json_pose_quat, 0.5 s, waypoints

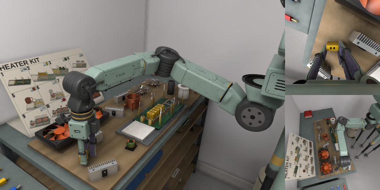R 640 380 43, 0 0 -100, 43 -90 0, 30. Base. Camera 203 724 514, 50 -75 -42, -82 -57 4
{"arm": {"position": [0.640, 0.380, 0.043], "rotation": [0.000, 0.976, 0.219, -0.001], "gripper": 0.030}, "base": [0.000, 0.000, 0.000]}

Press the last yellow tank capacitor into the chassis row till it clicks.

{"arm": {"position": [0.635, 0.312, 0.098], "rotation": [0.000, 0.952, 0.305, -0.001], "gripper": 0.021}}
